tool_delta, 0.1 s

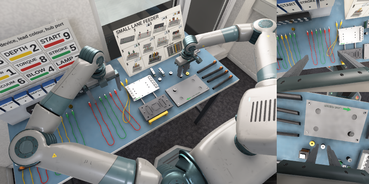R 254 878 679, 0 100 0, -87 0 -50, 36. L -187 690 418, 0 100 0, 87 0 50, 128. Base. Camera 1775, -4 85 52, 100 4 0

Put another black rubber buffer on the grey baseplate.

R500500516500500500500 L500500500 B500500500
